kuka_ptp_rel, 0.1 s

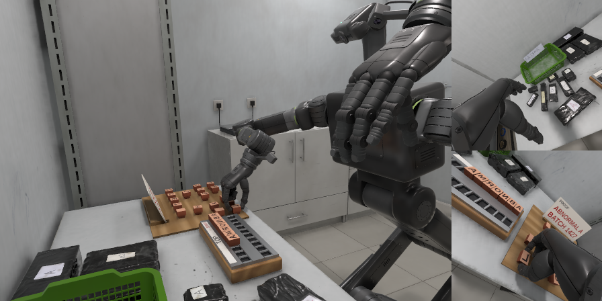R joints 76 51 -80 130 37 -85 79, 452 -165 31, 0 -1 -100, 100 -2 0, 15, tips 15 26 124, 15 68 125, 6 43 75, -10 40 67, -22 39 59. L joints 120 71 -73 97 85 -92 26, 498 398 336, 0 0 -100, -100 0 0, 96, tips 15 12 123, 21 -106 124, 4 -106 125, -13 -107 122, -28 -104 102. Torso joints 184. Base. Camera 808 664 415, -36 -91 -21, -92 38 -5

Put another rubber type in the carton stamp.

R: PTP_REL {A1 1.17, A2 -0.15, A3 1.02, A4 0.44, A5 1.81, A6 -1.20, A7 -0.38}
R: GRIP(9.8)
